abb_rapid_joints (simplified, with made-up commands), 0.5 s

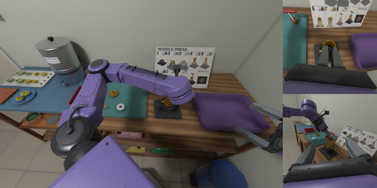R joints 138 53 32 112 53 -57 56, 481 -80 293, 6 100 -7, 94 -3 35, 94. L joints 92 51 98 130 4 134 47, 493 195 215, 62 30 -72, 43 -90 0, 14. Torso joints 657. Base. Camera 108 53 611, 49 46 -74, 69 -73 0
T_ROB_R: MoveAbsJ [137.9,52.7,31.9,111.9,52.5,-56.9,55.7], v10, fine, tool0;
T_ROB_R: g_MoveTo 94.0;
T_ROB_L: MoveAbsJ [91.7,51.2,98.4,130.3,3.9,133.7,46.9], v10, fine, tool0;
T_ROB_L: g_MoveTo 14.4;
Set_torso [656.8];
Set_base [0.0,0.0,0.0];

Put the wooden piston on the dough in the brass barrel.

T_ROB_R: MoveAbsJ [137.7,52.7,31.9,111.9,52.5,-56.9,55.6], v10, fine, tool0;
T_ROB_L: MoveAbsJ [89.6,50.9,99.4,130.4,2.3,134.1,46.6], v20, fine, tool0;
T_ROB_L: g_MoveTo 8.5;
Set_torso [657.8];
